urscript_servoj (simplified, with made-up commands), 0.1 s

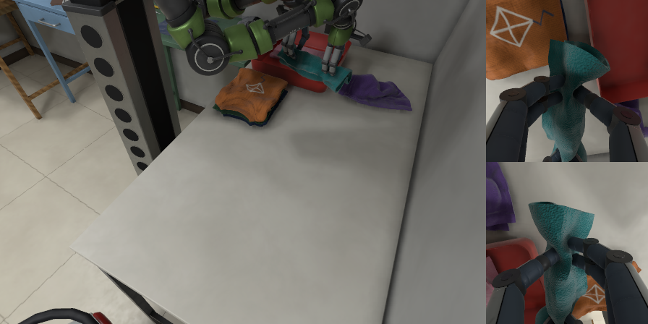R joints -32 21 90 26 -80 140, 530 110 176, 0 0 -100, -28 -96 0, 8, tips 0 -15 145, 12 9 147, -12 10 146. L joints -21 -8 126 -41 -105 -115, 402 173 176, 0 -1 -100, 51 86 0, 9, tips 0 15 145, 12 -11 147, -12 -12 146. Torso joints 709. Base. Camera 509 -736 659, -20 62 -76, 95 30 0
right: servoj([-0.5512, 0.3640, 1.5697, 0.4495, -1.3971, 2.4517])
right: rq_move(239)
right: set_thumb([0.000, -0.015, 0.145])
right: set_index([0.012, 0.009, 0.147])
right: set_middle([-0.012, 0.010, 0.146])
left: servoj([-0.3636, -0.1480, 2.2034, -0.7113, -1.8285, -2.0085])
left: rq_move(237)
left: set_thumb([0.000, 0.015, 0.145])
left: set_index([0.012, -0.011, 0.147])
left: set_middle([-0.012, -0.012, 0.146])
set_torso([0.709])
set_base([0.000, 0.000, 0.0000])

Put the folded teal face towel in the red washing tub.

right: servoj([-0.6418, 0.4421, 1.4494, 0.4696, -1.3700, 2.4103])
right: rq_move(255)
right: set_thumb([0.000, -0.005, 0.140])
right: set_index([0.012, -0.001, 0.143])
right: set_middle([-0.012, 0.002, 0.143])
left: servoj([-0.2477, -0.2134, 2.2611, -0.7226, -1.8357, -1.9966])
left: rq_move(255)
left: set_thumb([0.000, 0.003, 0.140])
left: set_index([0.012, -0.002, 0.143])
left: set_middle([-0.012, -0.002, 0.143])
set_base([0.000, 0.000, 0.0006])
